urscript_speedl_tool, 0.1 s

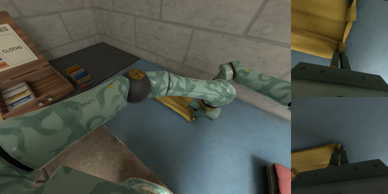R 338 459 369, -7 100 4, 76 8 -64, 7. L 250 458 265, 0 99 12, 77 7 -63, 7. Base. Camera 1298, 0 76 65, 100 0 0

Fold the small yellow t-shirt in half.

speedl(in_tool([-0.003, -0.007, -0.072, 0.00, 0.00, 0.00]), a=5) # right
rq_move(237) # right
speedl(in_tool([-0.003, -0.005, -0.074, 0.00, 0.00, 0.00]), a=5) # left
rq_move(237) # left
set_base([0.000, 0.000, 0.00])
